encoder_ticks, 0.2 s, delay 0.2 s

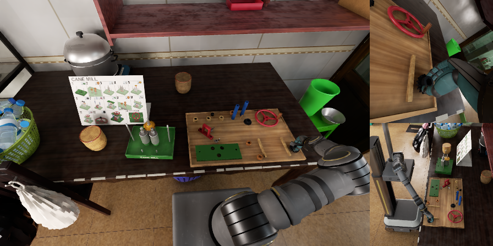R joints 77 69 27 72 -12 10 -29, 403 -468 782, 1 0 -100, 83 -55 1, 23, tips 12 21 104, 18 56 105, 3 58 105. Torso joints 578. Base. Camera 14 152 1543, 61 -4 -79, -7 -100 0
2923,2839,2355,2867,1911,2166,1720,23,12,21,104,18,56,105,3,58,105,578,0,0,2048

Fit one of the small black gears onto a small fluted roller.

2973,2718,2448,3065,1881,2162,1655,8,14,40,98,17,43,101,3,53,103,578,0,0,2048
